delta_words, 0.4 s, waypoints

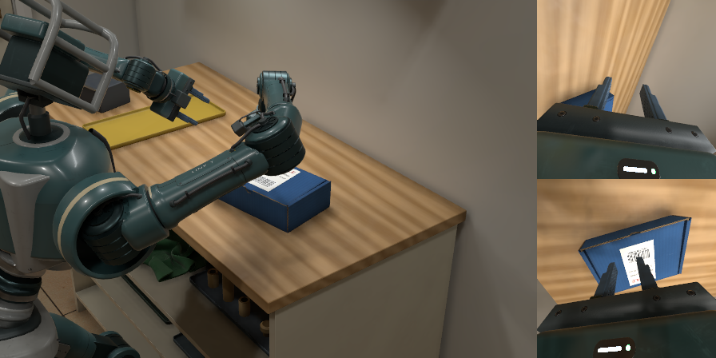R 0 831 1518, -5 98 18, -74 -16 66, 35. L -173 797 1734, 56 65 52, 47 -76 44, 50. Base. Camera 964, 0 50 87, 100 0 0

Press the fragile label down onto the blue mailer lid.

R right 31 up 24 near 51 tipnear 1 tipright 6 open 17 L right 0 tipaway 0 B500500500
